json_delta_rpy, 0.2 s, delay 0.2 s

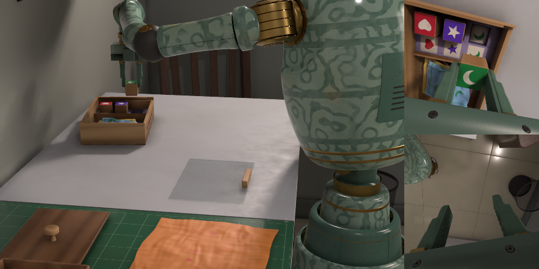R 440 -300 148, 0 0 -100, 94 -34 0, 58. L 592 367 129, 1 -1 -100, -56 -83 0, 35. Base. Camera -1177 1240 650, 80 -51 -33, -54 -84 0

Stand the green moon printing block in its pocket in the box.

{"left": {"position": {"x": 6.3, "y": -10.4, "z": -8.7}, "rotation": {"roll": 0.6, "pitch": -4.2, "yaw": 0.0}, "grip": 0.22}}
